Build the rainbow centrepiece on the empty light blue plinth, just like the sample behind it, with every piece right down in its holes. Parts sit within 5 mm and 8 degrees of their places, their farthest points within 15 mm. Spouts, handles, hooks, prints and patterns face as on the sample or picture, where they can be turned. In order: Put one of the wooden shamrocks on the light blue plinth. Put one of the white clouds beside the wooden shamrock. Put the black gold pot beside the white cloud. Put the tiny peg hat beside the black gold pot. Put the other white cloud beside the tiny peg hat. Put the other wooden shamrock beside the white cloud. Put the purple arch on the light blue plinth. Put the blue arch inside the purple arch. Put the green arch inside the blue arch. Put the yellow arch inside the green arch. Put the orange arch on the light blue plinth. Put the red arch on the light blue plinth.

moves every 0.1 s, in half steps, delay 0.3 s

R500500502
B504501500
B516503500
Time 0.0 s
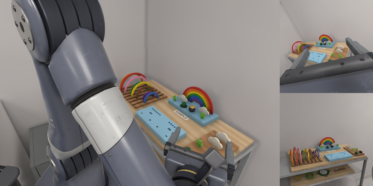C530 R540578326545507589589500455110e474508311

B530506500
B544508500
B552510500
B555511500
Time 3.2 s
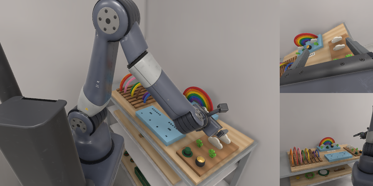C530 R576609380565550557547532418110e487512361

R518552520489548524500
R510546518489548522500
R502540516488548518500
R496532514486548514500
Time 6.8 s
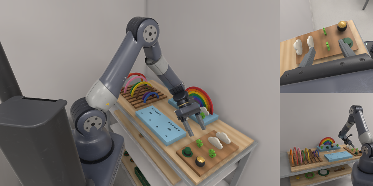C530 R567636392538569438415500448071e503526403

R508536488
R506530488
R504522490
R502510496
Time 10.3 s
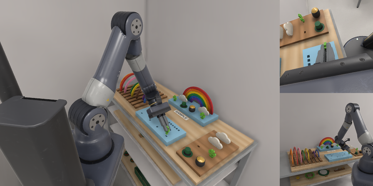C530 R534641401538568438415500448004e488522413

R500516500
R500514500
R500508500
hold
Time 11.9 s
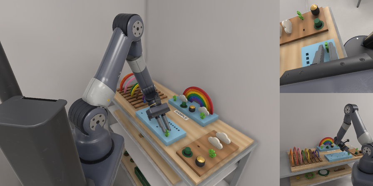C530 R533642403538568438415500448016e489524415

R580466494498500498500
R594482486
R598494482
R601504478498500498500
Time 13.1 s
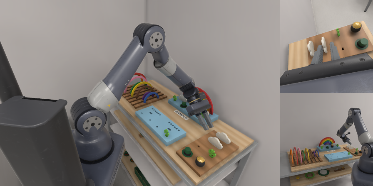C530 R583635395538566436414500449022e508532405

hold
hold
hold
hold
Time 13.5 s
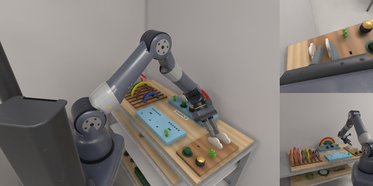C530 R588640392539566436414500449022e515537404

hold
hold
R496498500
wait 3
R502510496
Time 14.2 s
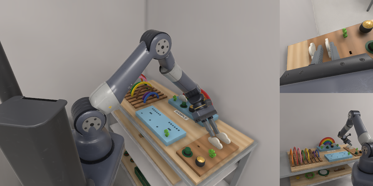C530 R588640392539566436414500449022e514537405

R504520492
R506532486
R506538484
R506532486500502500500
R504522490
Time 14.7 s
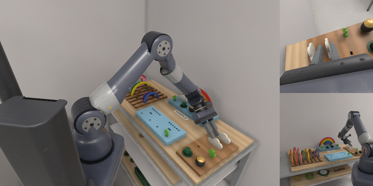C530 R589643391539566436414500449022e516539405

R502512494
hold
hold
R498498500500500500478
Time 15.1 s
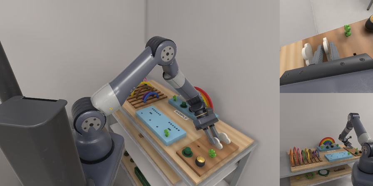C530 R590650389538566435414500450022e520543404

hold
hold
hold
hold
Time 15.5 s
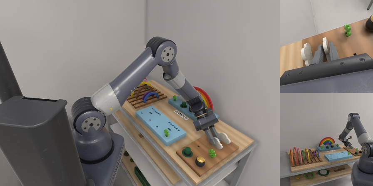C530 R590650389538566435414500450015e520544404

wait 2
R500490500
R498478500
R496468502
R488462504
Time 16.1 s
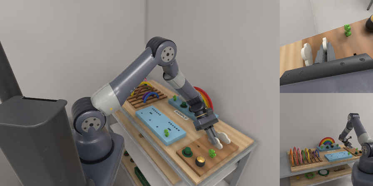C530 R590650389538566435414500450008e520544404

R466462515
R439466527498498500500
R419476538
R407486542500500500500
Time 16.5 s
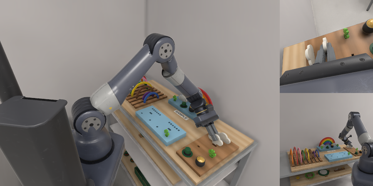C530 R589644389538566435414500450008e517540404

R401492546
R401496546500500500500
R401498546
R403502546500498502500
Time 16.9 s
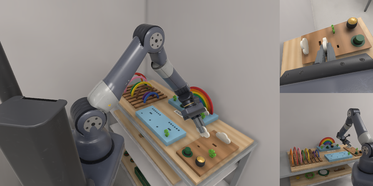C530 R573639397539566435414500449008e507532408

R411506542
R421510536
R447512523
R472514513
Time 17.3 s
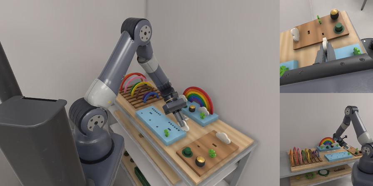C530 R552638407540566436415500448008e496527414

R488510504
hold
hold
hold
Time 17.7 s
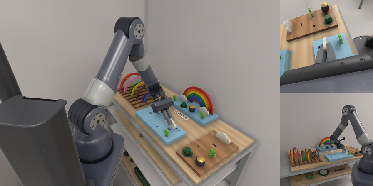C530 R540641413540566436415500447008e490527420

hold
hold
hold
R502500500
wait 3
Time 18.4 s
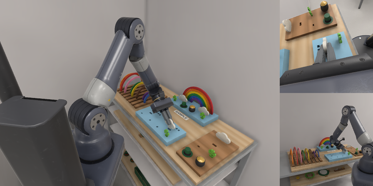C530 R539641414539566436415500448008e490527420

R498508498
R498516498
R498518498
R500516498
R500514498
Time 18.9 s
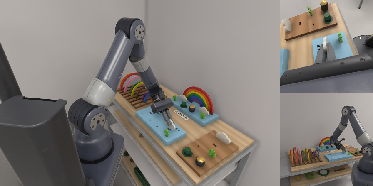C530 R540643414539566436415500448008e491528420

R500512498
R500508498
hold
hold
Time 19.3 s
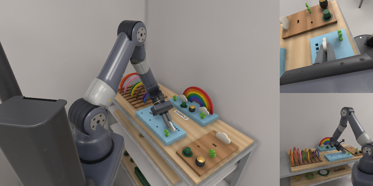C530 R540646413539566436415500448008e492530422

R500500500500500500510
hold
hold
hold
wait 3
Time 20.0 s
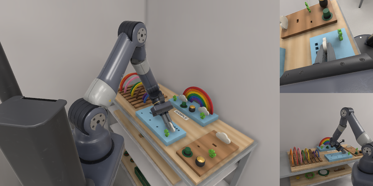C530 R540647414539566436415500448008e493531423

hold
R500492498
R498482498
R500464494
R502442488500498500500
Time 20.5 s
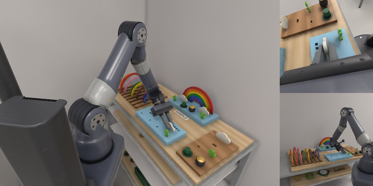C530 R540647414539566436415500447018e493531423

R511432474502496500537
R519438454502492500500
R530456433500488500500
R536480415500486500500
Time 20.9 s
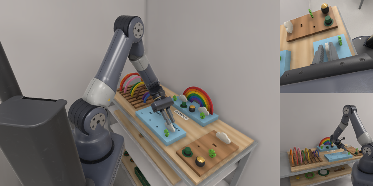C530 R540639412540566436415500447018e490526418

R540500405502484502500
R542512405502484502500
R540522407502484500500
R540530409502484500500
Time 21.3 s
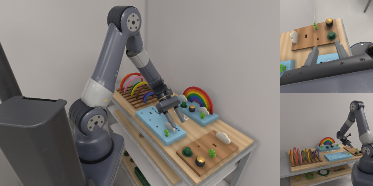C530 R547630396545567441421500439054e487517405

R540534415500484500500
R534536427500486500500
R525534447502490502500
R517526466
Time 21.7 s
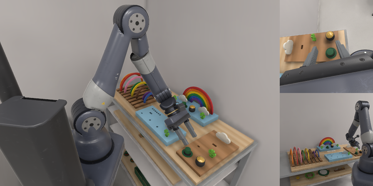C530 R556635376551569448429500430055e493517393

R508516486
hold
R500500500
hold
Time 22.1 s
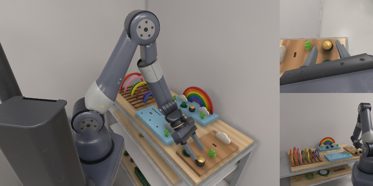C530 R561641366553570452433500426055e502520386

hold
R504508498
R506520494
R510532490
R514536490500500498500
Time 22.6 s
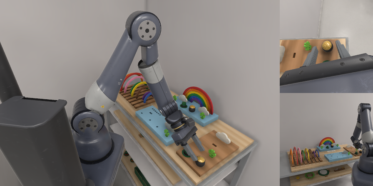C530 R561642365553569452433500426055e503521386

R512534490
R508524494
R502512496
hold
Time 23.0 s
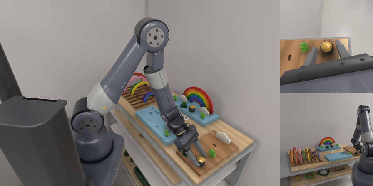C530 R564649363554569452433500426055e509526386

hold
R500498500500498500460
R500498500500498500460
R498500500500500500460
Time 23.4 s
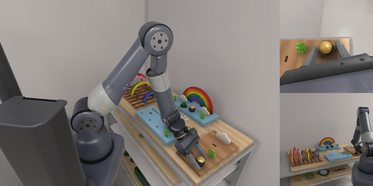C530 R564652362554569452433501426055e512528386

R498500500500500500460
R500500500500500500490
R500500500500500500490
R500498500500500500490
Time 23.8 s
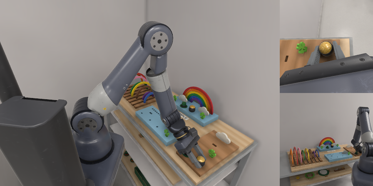C530 R564652362554569452433501426038e512528386

R498490500500500500490
R498480500
R498468502
R494456508
R479450526500496500500
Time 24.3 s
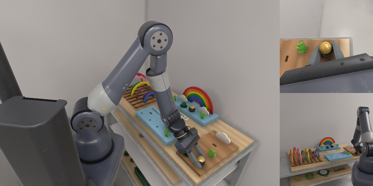C530 R565651362554569452433500425036e512528386

R467448545500492500500
R455456563500490500500
R444466575500488500500
R440474585500486500500
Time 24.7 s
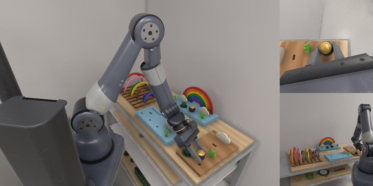C530 R563642365555569453434501425036e503521386

R440480585500486500500
R438484585500486500500
R438488585500486502500
R438492589500486502500
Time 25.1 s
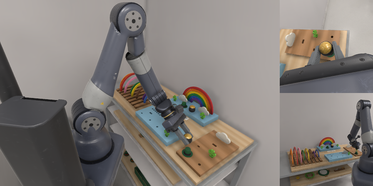C530 R552634381559569458441501419036e489514392

R440500587500486500500
R442512585500486500500
R446524579500488500500
R456538565502490500500
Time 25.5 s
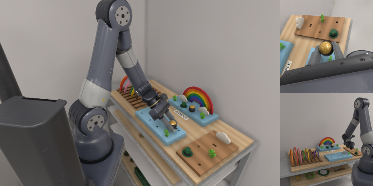C530 R538631399563569464450500413036e478512399

R469548545502492502500
R483544524
R494530510
R500514500
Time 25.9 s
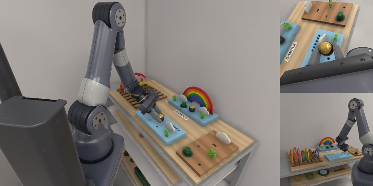C530 R527636416566568470458500409036e474515410

hold
R500500498
R500500500
hold
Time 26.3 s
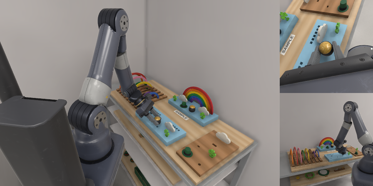C530 R524643420566569471460500409036e476520418

R502508500
R502514498
R502516498
R500516498
R500514500
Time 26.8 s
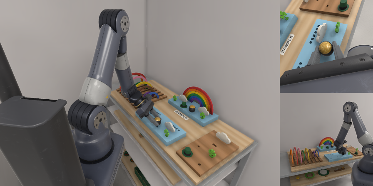C530 R525644420566569471460500409036e476520419

R500512500
R500508500
hold
R500500498
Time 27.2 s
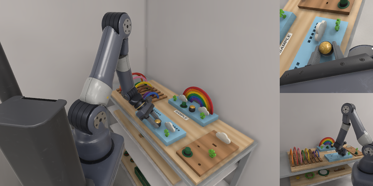C530 R525647420566569471460500409036e478523422

hold
R500500498500500500512
hold
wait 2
R500498500
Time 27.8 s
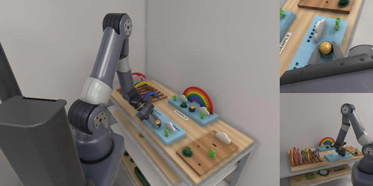C530 R525648420566569471460500409038e478524423

R500488500
R500474498
R502452494
R506432490500500500497
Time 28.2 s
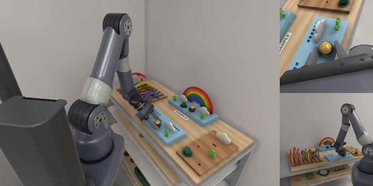C530 R525648420566569471460500409048e478524423

R515426476500502500500
R525434461500506500500
R537456443500508500500
R548482429500510500500
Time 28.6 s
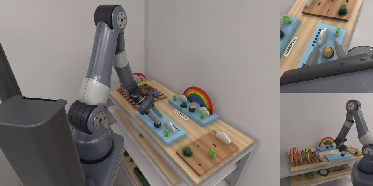C530 R526636418566569471460500409045e474516413

R554506421500512498500
R556522417498512498500
R556534417498512500500
R556538419500512500500
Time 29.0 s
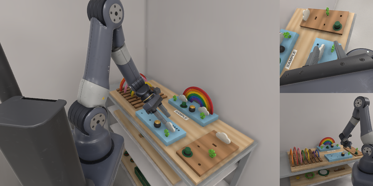C530 R533629407564570468455500411045e473510399

R552540429500510500500
R541536443500508500500
R529530463
R514520480
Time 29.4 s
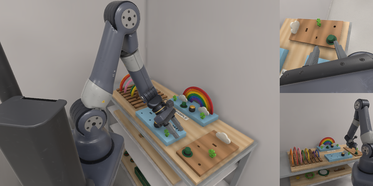C530 R547636387561570461446500416045e486514396

R506510490
hold
R500500500
hold
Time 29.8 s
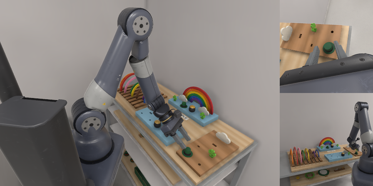C530 R552641380559570460444500417045e496518394

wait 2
R502508498
R506520496
R512532492
R514538490
R512534492
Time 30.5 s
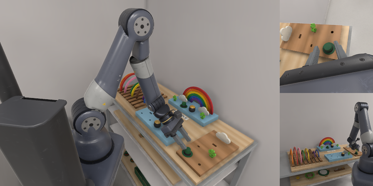C530 R552643380560569460444500417045e498519394

R508524494
R504510498
R500504500
hold
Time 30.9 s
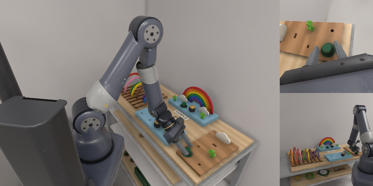C530 R555650378559570460444500417045e506525396

R498498500500500500460
R498498500500500500460
R498500500500500500460
R500500500500500500465
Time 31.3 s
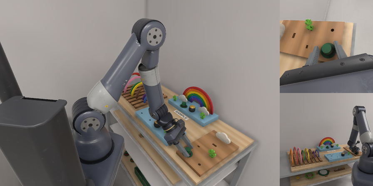C530 R556652377560570460444500417045e508527396

hold
hold
R500498500
R500490500
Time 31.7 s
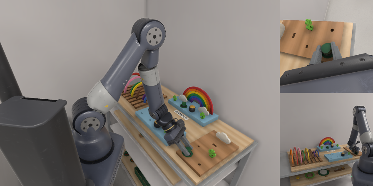C530 R555652377559570460444500417028e507527396

R500480500
R498466502
R496454506
R481444522500496500500
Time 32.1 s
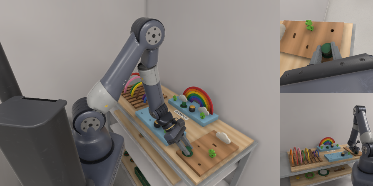C530 R555650377559570460444500417028e507526395

R469442541500492500500
R455448563500488500500
R446462575500486500500
R440472583500484500500
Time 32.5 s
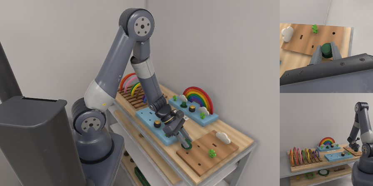C530 R553640381560570461446500416028e497519393

R438480585500482500500
R438486587500482500500
R440492587500484500500
R440498589502484500500
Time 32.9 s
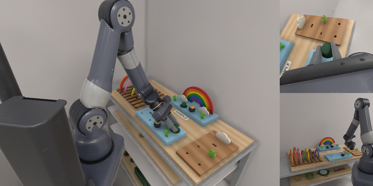C530 R543632395564569467454500411028e482512396

R440502589502482502500
R442514585500482502500
R444528581500484500500
R454542565500488500500
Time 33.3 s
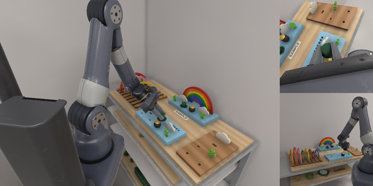C530 R528630417568569476467501406028e471511402

R469550543500492500500
R485546526502494500500
R496532508
R500514500
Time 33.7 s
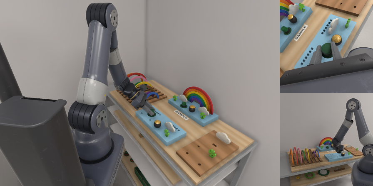C530 R517637432570569483477500403028e467515414

hold
hold
R500508498
R500516498
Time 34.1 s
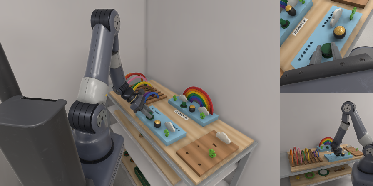C530 R516643435571569485479501402028e467520422

R500518498
R502516500
R502514500
R500514498
hold
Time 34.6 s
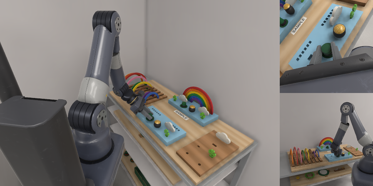C530 R516646434571569485479501402028e468522425

hold
hold
R500500500500500500510
hold
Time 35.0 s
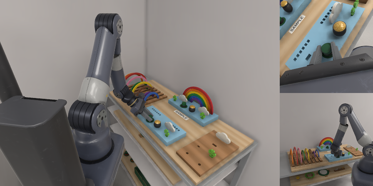C530 R516648434571569485479500402028e469524427

hold
hold
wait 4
R500494498
R500482498
